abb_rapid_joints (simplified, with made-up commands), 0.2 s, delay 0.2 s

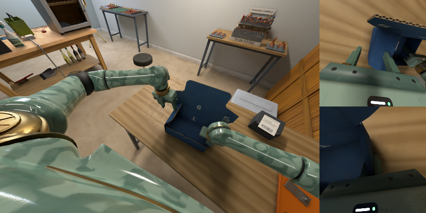R joints 64 27 -94 101 63 -91 114, 459 -93 19, 37 -3 -93, -6 -100 1, 9. L joints 67 45 -72 108 98 -91 83, 467 158 138, 13 -26 -96, -7 -97 25, 64. Torso joints 361. Base. Camera 124 35 592, 56 29 -78, 46 -89 0
T_ROB_R: MoveAbsJ [64.5,26.7,-94.5,100.8,63.3,-91.0,114.1], v10, fine, tool0;
T_ROB_R: g_MoveTo 9.3;
T_ROB_L: MoveAbsJ [66.7,45.5,-72.0,108.2,98.2,-90.8,82.8], v10, fine, tool0;
T_ROB_L: g_MoveTo 64.0;
Set_torso [361.1];
Set_base [0.0,0.0,0.0];

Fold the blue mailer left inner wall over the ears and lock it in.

T_ROB_R: MoveAbsJ [64.0,26.4,-94.8,100.1,62.0,-90.4,114.3], v20, fine, tool0;
T_ROB_R: g_MoveTo 8.0;
T_ROB_L: MoveAbsJ [56.6,43.1,-68.5,103.2,93.4,-75.8,69.8], v300, fine, tool0;
